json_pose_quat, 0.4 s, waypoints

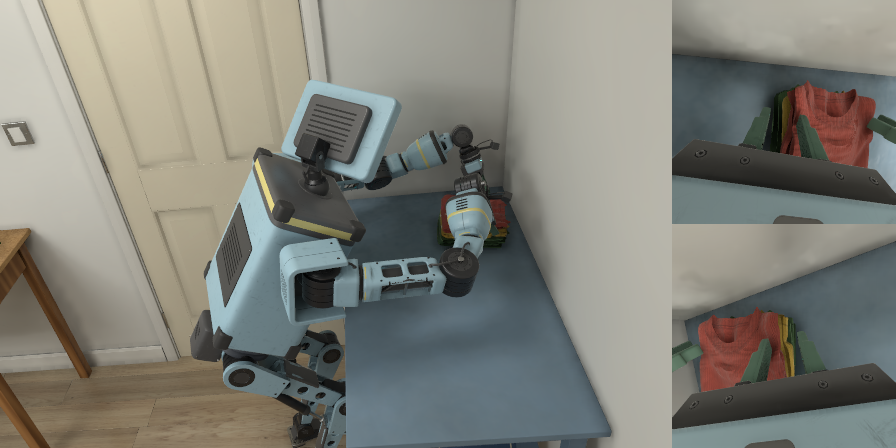R 665 -21 96, 47 13 -87, -25 -93 -28, 37. L 738 161 95, 24 -42 -88, -48 -84 27, 38. Base. Camera -80 -1299 1157, 16 80 -57, 96 -27 -11
{"right": {"position": [0.665, -0.021, 0.096], "rotation": [0.107, -0.955, 0.156, -0.230], "gripper": 0.037}, "left": {"position": [0.738, 0.161, 0.095], "rotation": [0.183, 0.943, -0.220, 0.169], "gripper": 0.038}, "base": [0.000, 0.000, 0.000]}

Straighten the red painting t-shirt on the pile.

{"right": {"position": [0.657, -0.039, 0.097], "rotation": [0.107, -0.955, 0.156, -0.228]}, "left": {"position": [0.744, 0.181, 0.096], "rotation": [0.181, 0.946, -0.215, 0.162]}}
